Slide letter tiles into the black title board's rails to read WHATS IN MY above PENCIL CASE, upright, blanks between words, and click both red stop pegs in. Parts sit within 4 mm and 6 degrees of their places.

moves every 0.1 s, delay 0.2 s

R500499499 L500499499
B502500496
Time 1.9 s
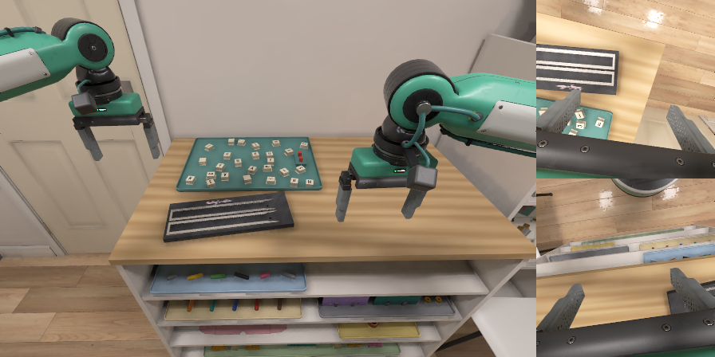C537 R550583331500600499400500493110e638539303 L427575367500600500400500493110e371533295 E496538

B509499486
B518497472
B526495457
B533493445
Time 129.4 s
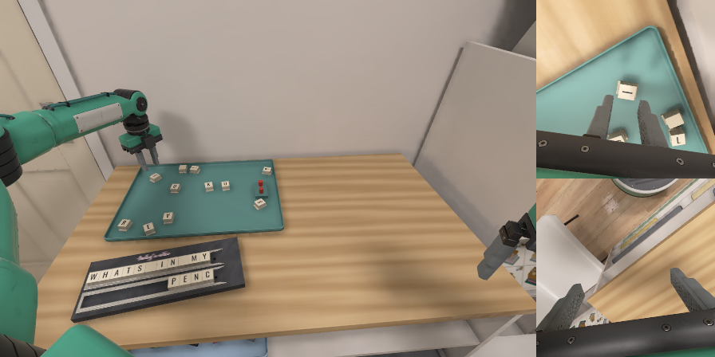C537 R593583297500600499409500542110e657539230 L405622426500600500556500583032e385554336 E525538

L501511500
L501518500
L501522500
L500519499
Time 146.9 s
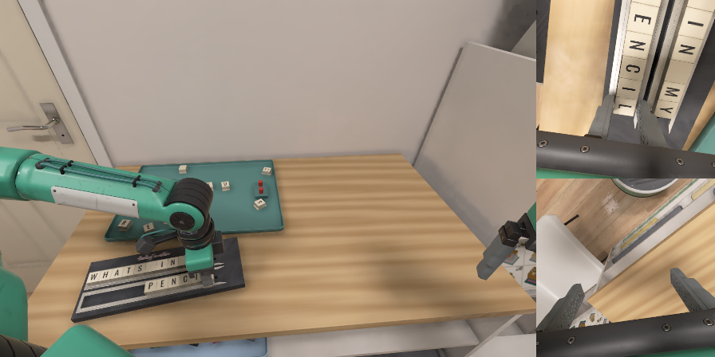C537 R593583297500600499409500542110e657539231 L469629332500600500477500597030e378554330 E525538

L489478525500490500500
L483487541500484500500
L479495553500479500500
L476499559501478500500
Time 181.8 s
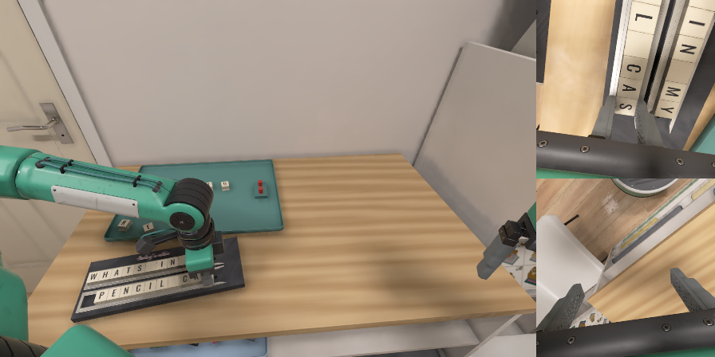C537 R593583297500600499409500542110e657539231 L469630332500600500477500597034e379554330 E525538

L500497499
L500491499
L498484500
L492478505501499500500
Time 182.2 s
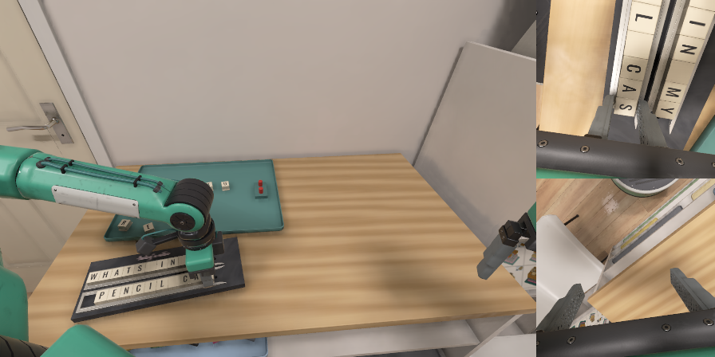C537 R593583297500600499409500542110e657539231 L469630332500600500477500597030e379554330 E525538

L483475513501497500500
L470483524500494501500
L459493533500492501500
L453499537500491500500
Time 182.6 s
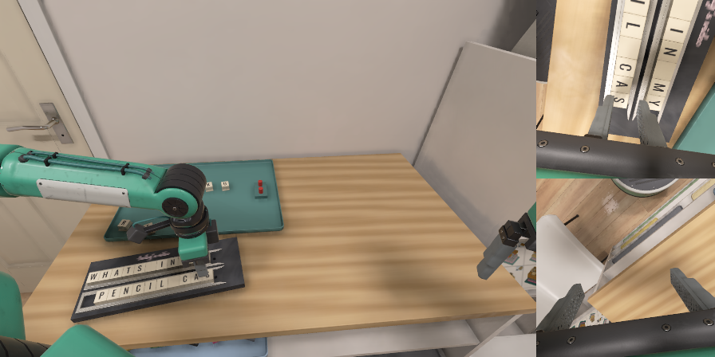C537 R593583297500600499409500542110e657539231 L464621336500600501474500597030e371554322 E525538

L452500537500491500500
L452500538500491500500
L453500538501491501500
L453501537501491501500
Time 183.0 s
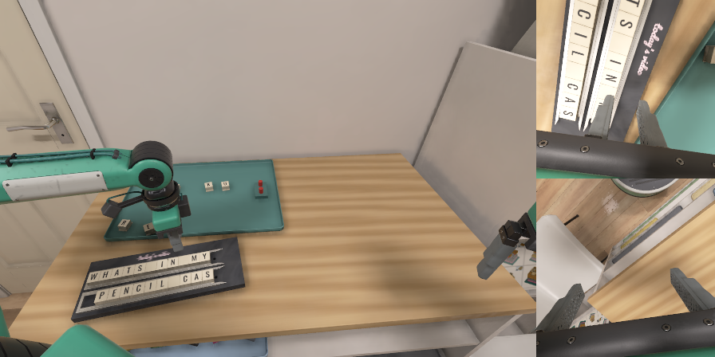C537 R593583297500600499409500542110e657539231 L445620351500600500462501593030e362558308 E525538

L455502536501492501500
L464503528501494500500
L476503519501495500500
L489501509
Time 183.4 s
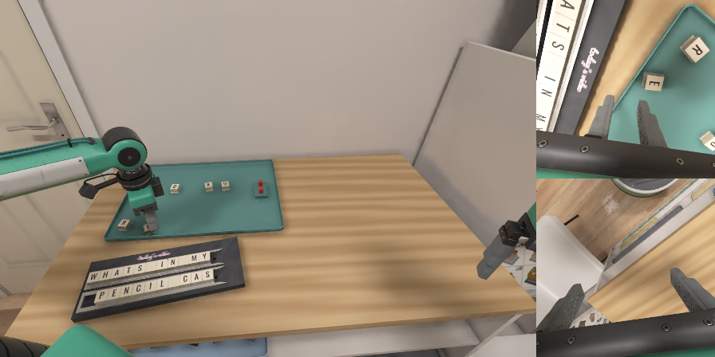C537 R593583297500600499409500542110e657539231 L426621366500600500452500587030e359560302 E525538

hold
hold
L501499499500500501500
hold
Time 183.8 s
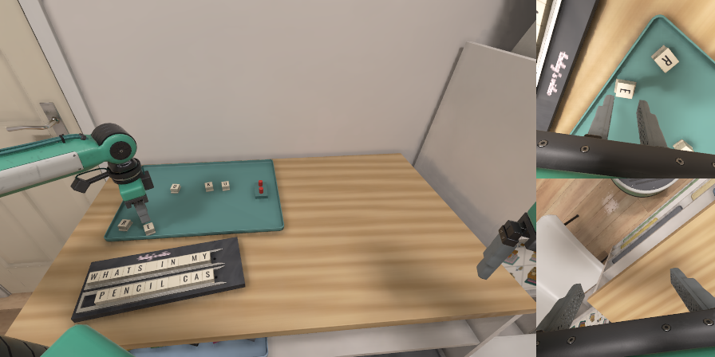C537 R593583297500600499409500542110e657539231 L421622370500600500449500586030e358560302 E525538

L501500499
L501506499
L502513499
L502519499
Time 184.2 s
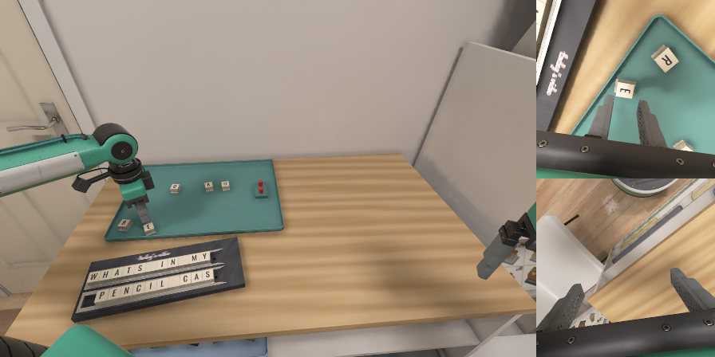C537 R593583297500600499409500542110e657539231 L422623370500600500449500586030e359560302 E525538

L501521499
L500518499
L500512499
L501505499
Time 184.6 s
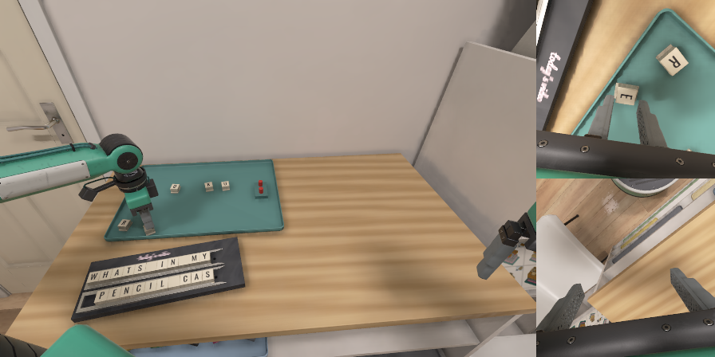C537 R593583297500600499409500542110e657539231 L422631370499600500449500586030e359560304 E525538

L501501499
hold
hold
L500499499500500500470
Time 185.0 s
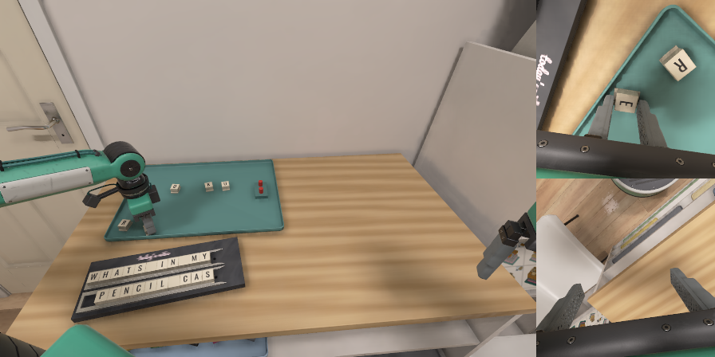C537 R593583297500600499409500542110e657539231 L422634370499600500449500586030e360560304 E525538

hold
hold
hold
L501492498
L501481498
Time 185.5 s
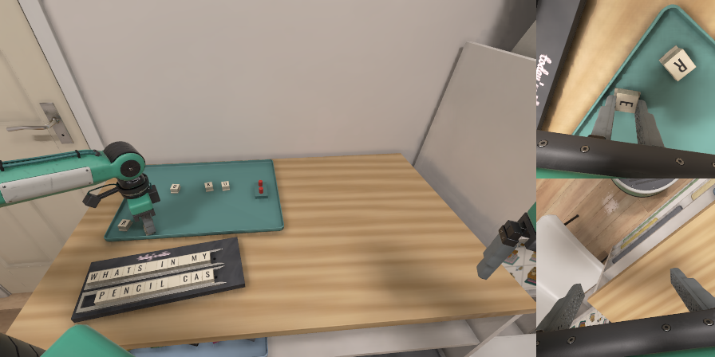C537 R593583297500600499409500542110e657539231 L422634370499600500449500586025e360560304 E525538

L506473496500501500500
L514472491500502500500
L530477482500504500500
L547486472500507500500
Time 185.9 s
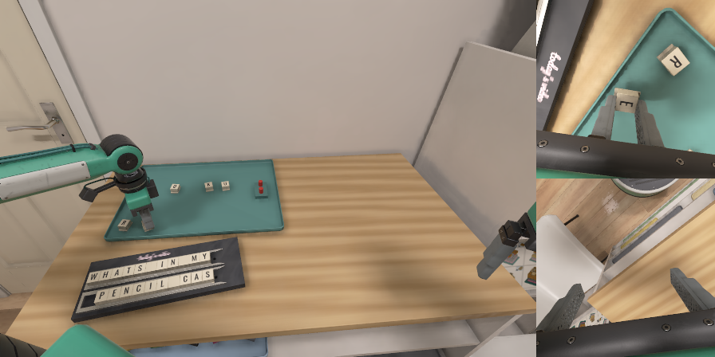C537 R593583297500600499409500542110e657539231 L425625369500600500450500587025e359560304 E525538

L558494465500509500500
L561498463500509500500
L561500463500509500500e528492539
L561501464499509499500e533490543
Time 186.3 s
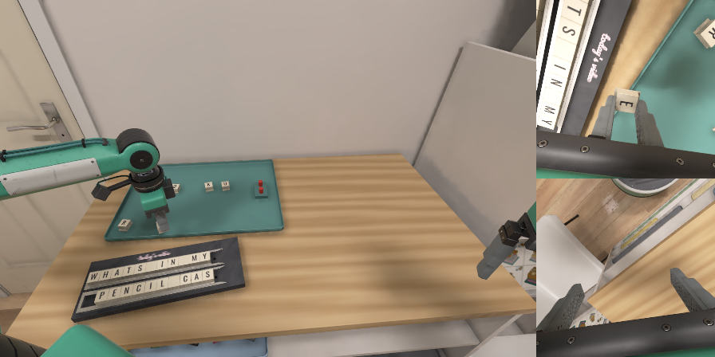C537 R593583297500600499409500542110e657539231 L443621358499600501459499591025e365558314 E525538

L562502463499509499500e541491547
L562503463499509499500e550491549
L553503468500508500500
L539503476500506499500
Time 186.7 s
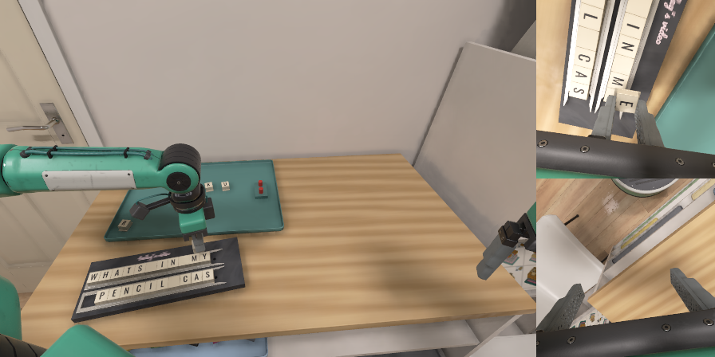C537 R593583297500600499409500542110e657539231 L469622343499600500471499596025e381554332 E525538

L522503485
L509501494
hold
hold
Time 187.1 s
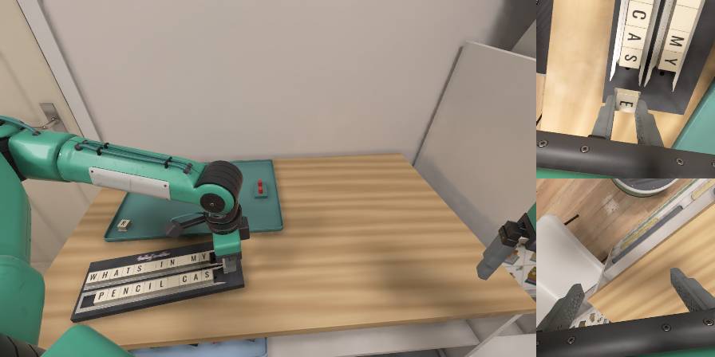C537 R593583297500600499409500542110e657539231 L483623335500600500477500597025e392553341 E525538

L500499499
L500503499
L499511499500501500500
L497515499
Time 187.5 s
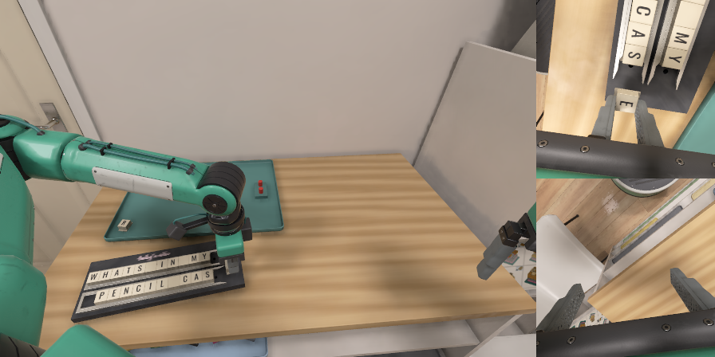C537 R593583297500600499409500542110e657539231 L483623335500600500477500597025e392554341 E525538

L496514499
L493510498
L489506496
L484502495
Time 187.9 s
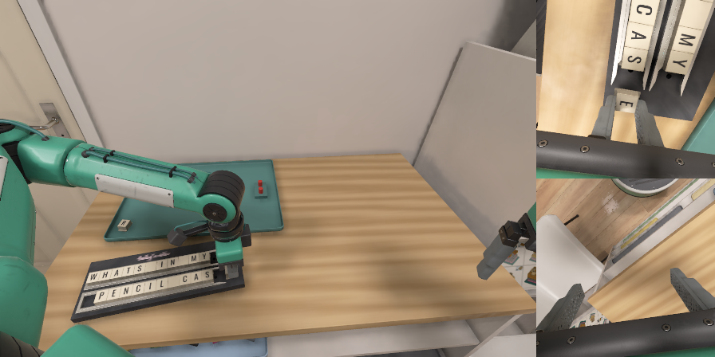C537 R593583297500600499409500542110e657539230 L481630335500600500478500598025e391556340 E525538

L480502494
L477501494
L476501494
L480500495
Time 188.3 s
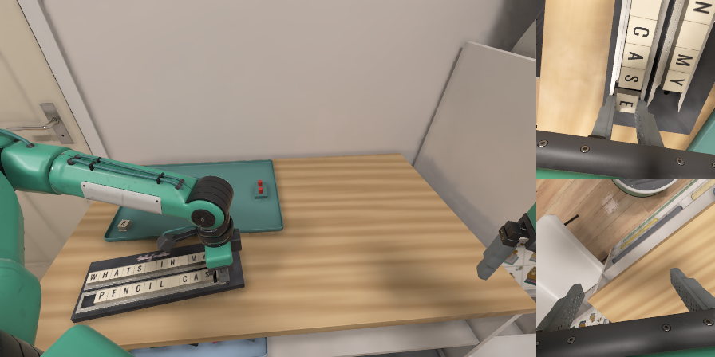C537 R593583297500600499409500542110e657539231 L474630333500600500478500598025e383557335 E525538

L488500497
L495500499
hold
hold
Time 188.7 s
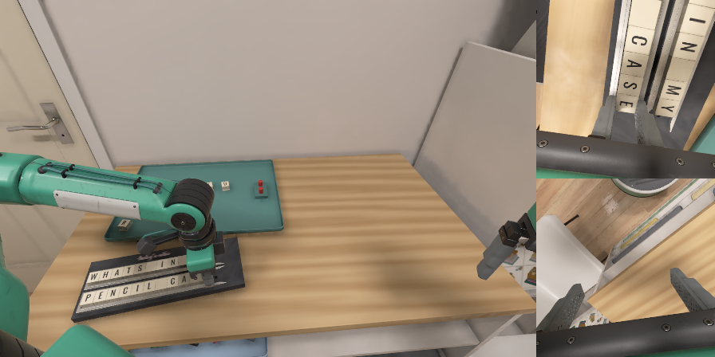C537 R593583297500600499409500542110e657539231 L469630332500600500478500598025e378558330 E525538

hold
L499500499500500501510
L499500499500500501505
hold
hold
